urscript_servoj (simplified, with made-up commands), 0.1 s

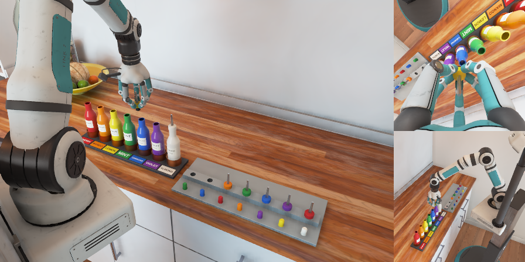R joints -39 24 105 0 51 21, 461 328 239, 0 -1 -100, 95 32 0, 21, tips 0 -19 145, 18 -6 145, 11 15 146, -11 15 146, -18 -6 146. Torso joints 861. Base. Camera -40 -514 774, 56 60 -57, 73 -69 -1
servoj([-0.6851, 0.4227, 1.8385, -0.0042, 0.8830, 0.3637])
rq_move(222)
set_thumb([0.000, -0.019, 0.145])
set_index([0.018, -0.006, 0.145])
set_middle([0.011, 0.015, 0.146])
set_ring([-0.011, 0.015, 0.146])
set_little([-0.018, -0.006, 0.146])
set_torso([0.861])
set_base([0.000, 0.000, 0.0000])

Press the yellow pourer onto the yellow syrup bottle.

servoj([-0.7711, 0.4887, 1.7526, 0.0027, 0.8984, 0.4447])
rq_move(245)
set_thumb([0.000, -0.002, 0.135])
set_index([-0.004, 0.001, 0.130])
set_middle([-0.002, -0.003, 0.132])
set_ring([0.003, -0.004, 0.131])
set_little([0.005, 0.000, 0.131])
set_base([0.000, 0.000, 0.0001])
